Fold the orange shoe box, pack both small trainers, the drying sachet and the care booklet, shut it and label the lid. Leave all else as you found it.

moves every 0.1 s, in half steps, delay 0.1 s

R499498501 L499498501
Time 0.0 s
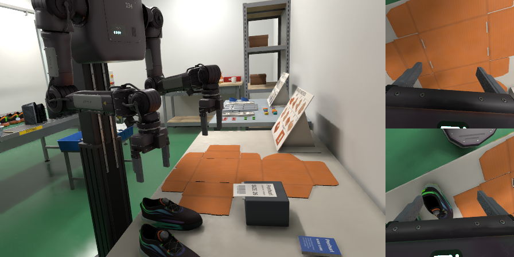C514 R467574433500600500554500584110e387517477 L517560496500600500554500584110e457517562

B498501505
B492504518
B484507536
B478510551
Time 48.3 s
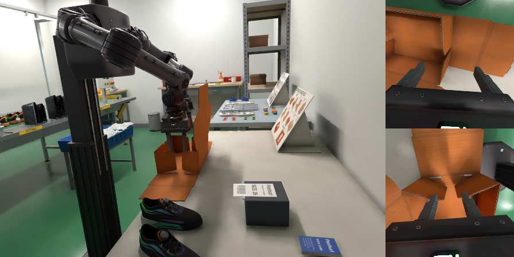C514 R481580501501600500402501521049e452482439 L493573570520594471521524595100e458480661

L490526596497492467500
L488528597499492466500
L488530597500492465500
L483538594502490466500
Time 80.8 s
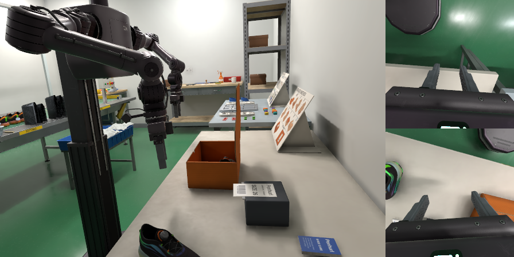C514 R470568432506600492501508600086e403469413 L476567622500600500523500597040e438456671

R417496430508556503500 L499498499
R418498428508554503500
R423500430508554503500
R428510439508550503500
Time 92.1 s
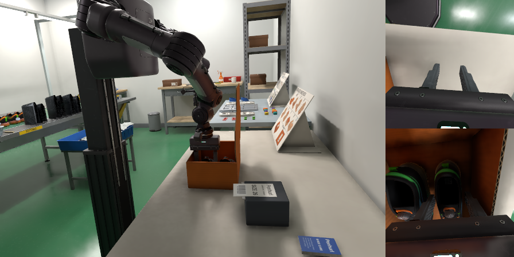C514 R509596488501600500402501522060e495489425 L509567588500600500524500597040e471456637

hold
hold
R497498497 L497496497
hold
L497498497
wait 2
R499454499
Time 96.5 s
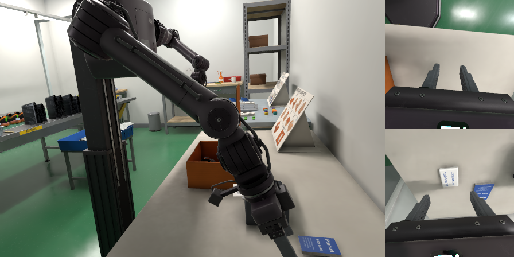C514 R543587360543590491521500598081e457477385 L509567587500600500524500597040e471456637

R501500504 L500500503
hold
L499500501
hold
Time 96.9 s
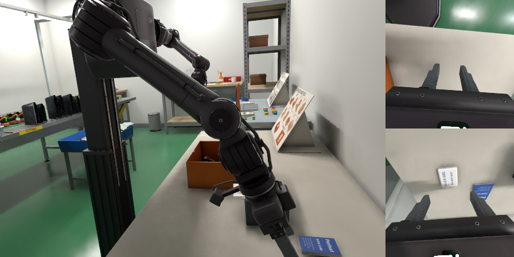C514 R544587360543590491521500598081e457478385 L509567588500600500524500597040e471456637

hold
R499530499
R500560497
R500562500
R499546499
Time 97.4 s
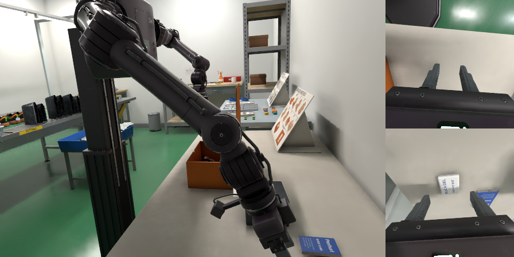C514 R544597360543590491521500598081e462484389 L509567588500600500524500597040e471456637

R497530500
R497516500
R497506500
hold
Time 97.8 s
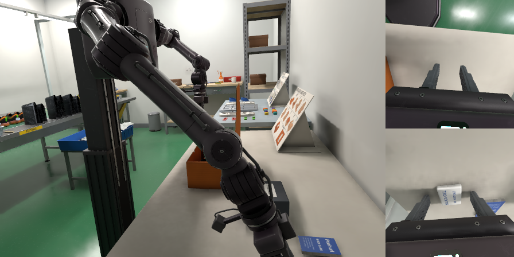C514 R544602360543590491521500598081e464488392 L509567588500600500524500597040e471456637

hold
R499498501500498500460
R499498501500498500460
R499498501500500500460
hold
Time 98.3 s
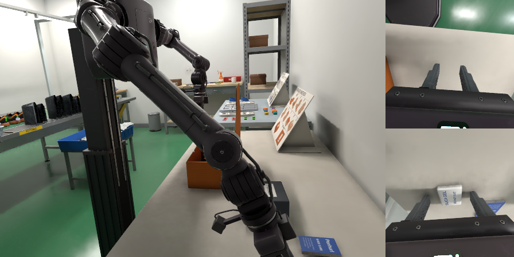C514 R544602360543590491520500598081e464489392 L509567588500600500524500597040e471456637

hold
R497498500500500500467
hold
hold
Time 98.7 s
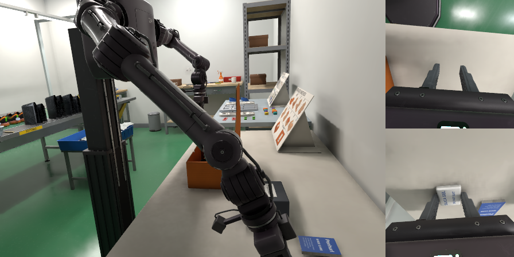C514 R544602360543590491520500598043e464489392 L509567588500600500524500597040e471456637

R499498501
hold
hold
hold
R499496501500500500496
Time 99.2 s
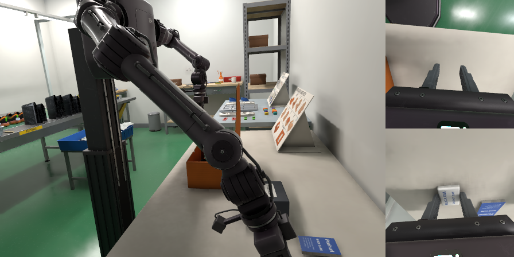C514 R544602360543590491520500598040e464488392 L509567588500600500524500597040e471456637

R499480501
R497460500
R496430498
R499406501e466438466
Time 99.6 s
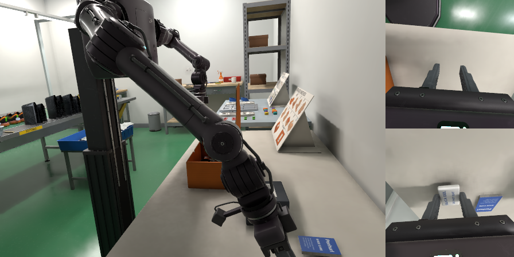C514 R544594360543590491520500598039e460482387 L509567587500600500524500597040e471456637

R499396501e465436470
R497402503e466446477
R497438500
hold
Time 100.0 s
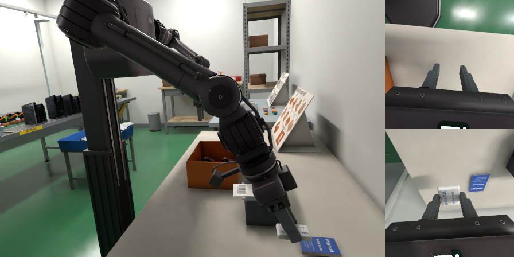C514 R544575360543590491521500598039e453471382 L509567588500600500524500597040e471456637

hold
R500500503
hold
hold
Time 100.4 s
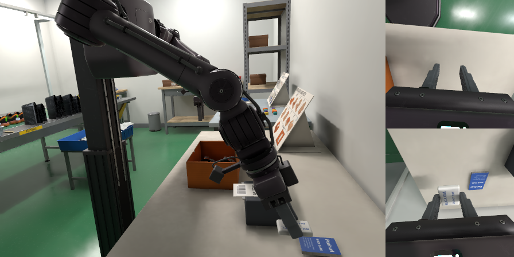C514 R544575360542590491520500598039e453471382 L509567587500600500524500597040e471456637

hold
R497496500 L496500501
R496496498 L496500501
hold
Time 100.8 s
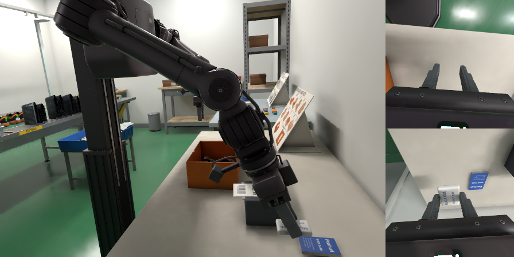C514 R544574359543590491520500598039e452471382 L509567588500600500524500597040e471456637

L497498503
hold
hold
R474490537497490503500
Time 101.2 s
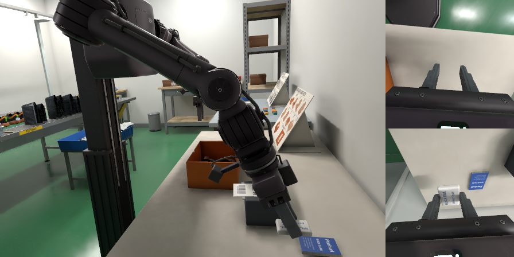C514 R544574359543590491520500598039e452471382 L509567588500600500524500597040e471456637

R450482573495480510500
R439480585494476511500
R441480584494474511500
R441480584494476514500
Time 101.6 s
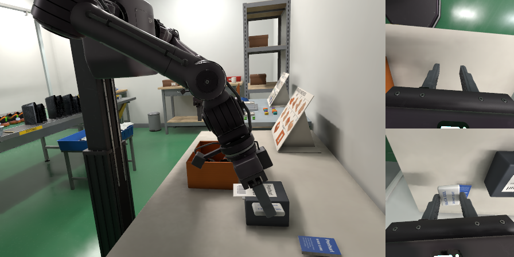C514 R532571376537593494503506600039e442467379 L509567588500600500524500597040e471456637

R444482584494476514500 L500500500
R444482584495476513500
R442482582495476513500
R442482582495476513500e493488498
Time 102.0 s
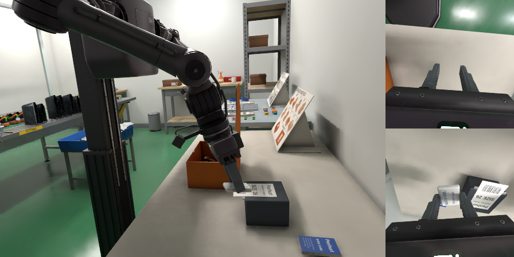C514 R520567394529596495484510598039e436464378 L509567588500600500524500597040e471456637

R442480582495476513500
R442480582492476512500
R445484577494476511500
R467490547497486508500
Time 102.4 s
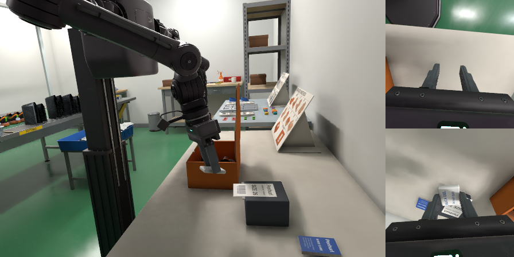C514 R509563410523597495468512594039e435463378 L509567588500600500524500597040e471456637

R488496514500496503500
hold
R499500499
R497500500500500500500
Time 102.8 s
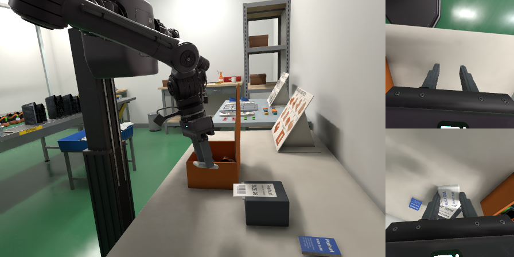C514 R506562414520598495464512592039e436463378 L509567588500600500524500597040e471456637

hold
B496502500
B486509500
B473517500
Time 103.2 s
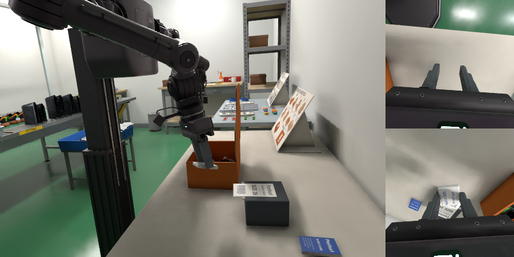C514 R505563415520598496463511592039e434463380 L508567589499600501524500597040e469456639

B464523500
B462524501
B468521501
B481512500
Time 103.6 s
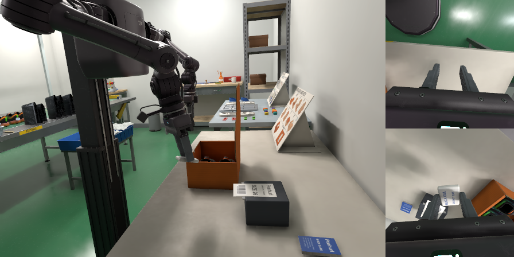C514 R490561431521598495464513592039e421463393 L492567605500600500523500597040e456455652

hold
hold
hold
hold
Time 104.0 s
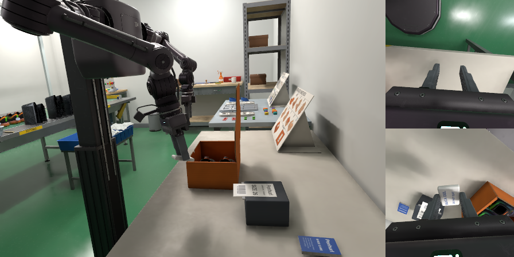C514 R491563430520598496463512592039e421463395 L494567603500600500524500597040e456456653

hold
hold
hold
hold
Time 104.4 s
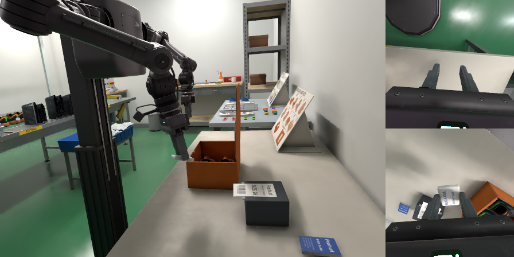C514 R490562431521598495464512592039e420463394 L492567605500600500524500597040e455456653

hold
hold
R512508510506522489500
R529514523511542479500
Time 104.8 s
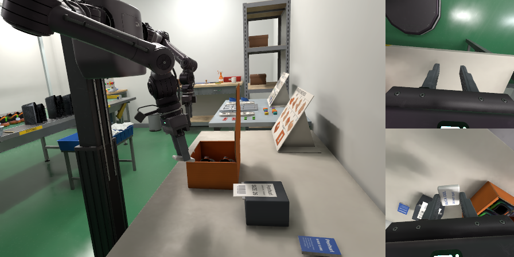C514 R491563430521598496466512593039e421463394 L493567604500600500524500597040e455456653

R536518527511550476500
R538518527513550475500
R538516530511546476500
R538514536508540479500
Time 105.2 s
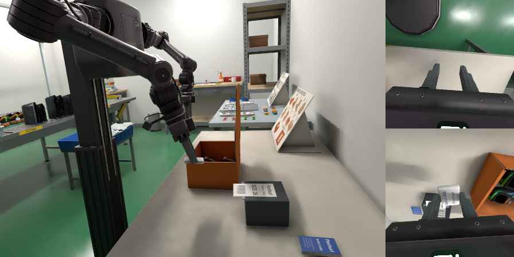C514 R500567437538592493508504600039e425468395 L493567604500600500524500597040e455456653

R539512554503526486500
R538508574497514494500e595532527
R537506588494506500500e613534541
R538504595493502501500e615540555
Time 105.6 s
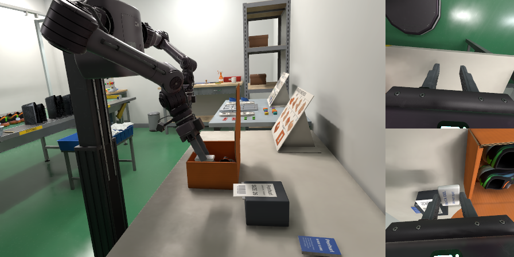C514 R509570452542590487522504597039e443475401 L493567604500600500524500597040e455456653

R538504598493500501500e610542570
R538504595493500501500e602542583
R537504594491500502500e595540592
R537504594491500502500e585536599
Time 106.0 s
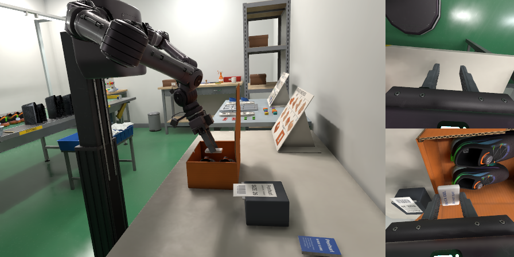C514 R518571474541589482522510597039e466484419 L493567604500600500524500597040e455456653

R535504595493500501500e573528604
R537504594493500501500e562522606
R536510587493500501500e549518604
R532524574496500501500
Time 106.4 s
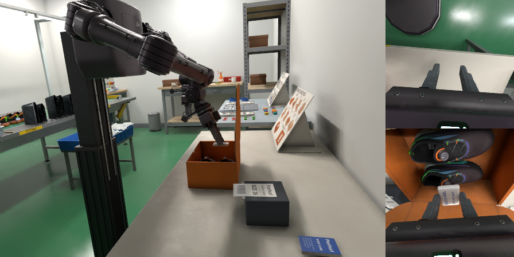C514 R526572492540589477522515596039e477488436 L493567604500600500524500597040e455456653

R525550548497500500500
R517570522
R511572503
R507560496e498512518
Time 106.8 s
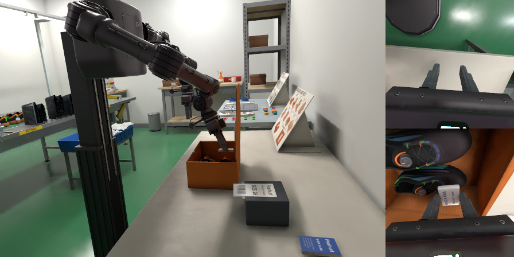C514 R531585502539589475523518596039e481493452 L493567604500600500524500597040e455456653

R502542496
R499526499500498500523
R496516498
hold
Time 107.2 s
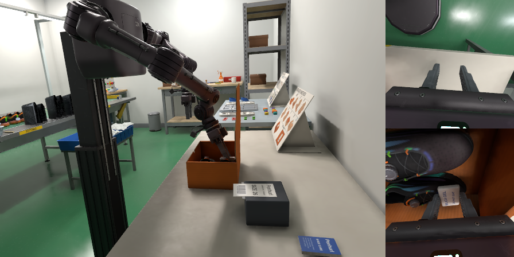C514 R532592502540588474522518596040e480495455 L493567604500600500524500597040e455456653

hold
hold
L499498499
hold
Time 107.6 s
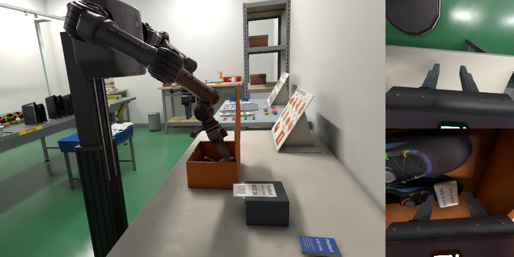C514 R532593502539589475521517596062e480496455 L493567604500600500524500597040e455456653

hold
hold
hold
hold
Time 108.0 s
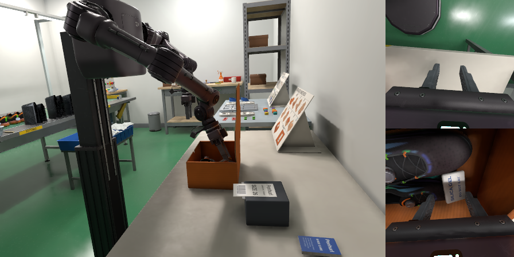C514 R532593502539589476521517596062e480496455 L493567604500600500524500597040e455456653

L497498497
L499498496
hold
hold
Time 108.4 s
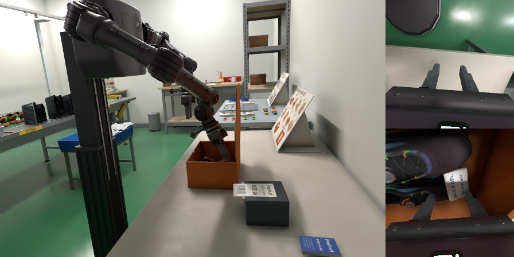C514 R532593502539589476521517596062e480496455 L493567604500600500524500597040e456456653

hold
R499456493
R496412490e508474476
R488402487500500500500e509470468
